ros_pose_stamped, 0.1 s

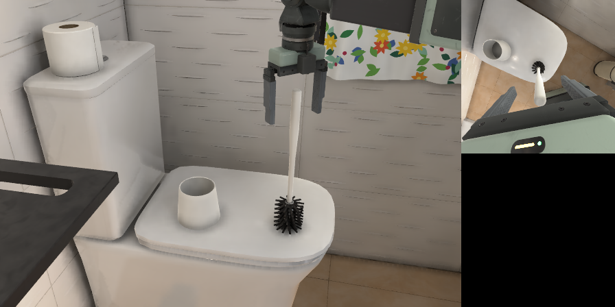R 150 -646 313, -1 1 -100, -100 10 1, 110. Camera 727 22 694, -46 -74 -48, -85 53 -1
pose: {position: {x: 0.1500, y: -0.6461, z: 0.3128}, orientation: {x: 0.672, y: -0.741, z: -0.004, w: 0.001}}
gripper: {position: 0.1099}

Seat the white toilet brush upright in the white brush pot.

gripper: {position: 0.0699}
